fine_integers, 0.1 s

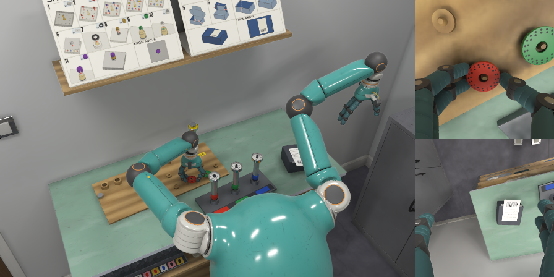R 341 -490 405, 0 0 -100, 0 100 0, 126, tips 0 -75 146, 12 74 147, -12 74 147. L 541 128 28, 0 0 -100, -40 -92 0, 35, tips 0 26 146, 12 -27 147, -12 -26 147. Base. Camera -671 374 1376, 72 -19 -67, -26 -96 -1
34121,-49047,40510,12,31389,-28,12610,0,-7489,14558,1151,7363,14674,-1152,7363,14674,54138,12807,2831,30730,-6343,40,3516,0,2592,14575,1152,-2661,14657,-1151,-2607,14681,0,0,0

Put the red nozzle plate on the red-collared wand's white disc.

34119,-49038,40519,12,31388,-30,12610,0,-7487,14560,1151,7360,14675,-1152,7360,14675,54137,12808,3331,30733,-6343,39,2016,0,1854,14393,1152,-2197,14581,-1151,-2105,14517,2,-4,0
